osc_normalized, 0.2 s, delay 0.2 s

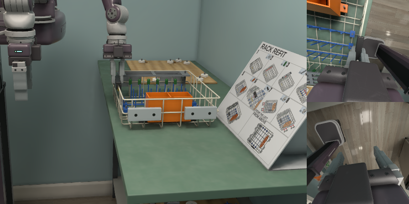R 61 -515 173, 0 0 -100, 0 -100 0, 94. L 328 -200 114, 0 -20 -98, -100 0 0, 17. Base. Camera 198 -1494 459, 19 93 -31, 98 -18 4

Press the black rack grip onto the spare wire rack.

[-0.005, 0.003, 0.002, 0.000, 0.000, 0.000, -1.00, -0.007, 0.003, -0.038, 0.000, 0.000, 0.000, 1.00, 0.000, 0.000, 0.000]
